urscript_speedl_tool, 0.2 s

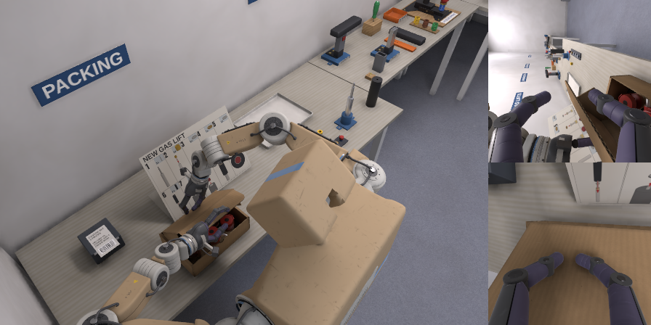R -234 1128 793, -31 94 -17, 67 34 66, 15, tips 0 -16 146, 0 15 146. L -98 1017 676, 62 29 73, -13 95 -27, 49, tips 0 33 146, 0 -33 147. Base. Camera 1276, -3 74 67, 100 4 0

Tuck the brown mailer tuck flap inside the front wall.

speedl(in_tool([0.000, 0.000, 0.000, 0.00, 0.00, 0.00]), a=5) # right
rq_move(225) # right
set_thumb([0.000, 0.000, 0.000]) # right
set_index([0.000, 0.000, 0.000]) # right
speedl(in_tool([-0.015, -0.019, 0.000, -0.87, 0.68, -0.59]), a=5) # left
rq_move(155) # left
set_thumb([0.000, 0.000, 0.000]) # left
set_index([0.000, 0.000, 0.000]) # left
set_base([0.000, 0.000, 0.00])
